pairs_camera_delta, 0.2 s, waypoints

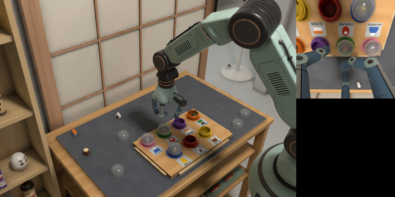R 64 71 1184, 0 81 58, -98 10 -15, 47, tips 0 -45 146, -4 -2 127, -39 22 147. Base. Camera 861, 0 -81 -58

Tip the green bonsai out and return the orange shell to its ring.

grip=+4 thumb thumb_x=+0 thumb_y=+0 thumb_z=+0 index index_x=-4 index_y=-3 index_z=-5 middle middle_x=+0 middle_y=+0 middle_z=+0
